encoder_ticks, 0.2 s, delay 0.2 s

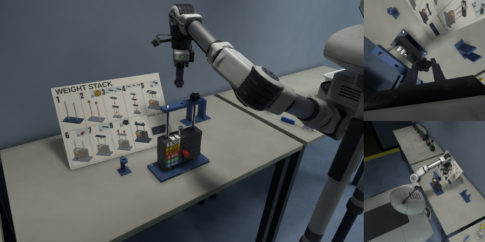R joints -85 113 73 84 68 107 -65, 646 322 302, 1 1 -100, 86 -51 1, 33. Torso joints 621. Base. Camera -93 843 652, 70 -52 -49, -57 -82 4
1082,3335,2880,3002,2824,3267,1309,33,621,0,0,2048

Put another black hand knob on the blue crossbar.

952,3316,2848,3037,2832,3289,1083,1,622,0,0,2048
